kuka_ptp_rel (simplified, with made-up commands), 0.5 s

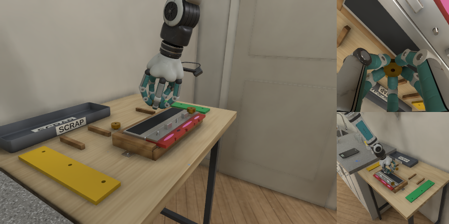R joints 30 45 113 4 3 -97, 538 -270 93, 28 -16 -95, 46 89 -1, 23, tips 0 -20 145, 19 -6 145, 12 16 145, -11 15 145, -19 -6 145. Torso joints 882. Base. Camera 396 293 258, 17 -93 -32, -98 -19 3

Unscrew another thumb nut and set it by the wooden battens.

PTP_REL {A1 -1.02, A2 5.51, A3 -10.99, A4 -4.91, A5 8.27, A6 42.86}
GRIP(8.8)
SET_ring({ring_x -0.4, ring_y 0.7, ring_z 1.0})
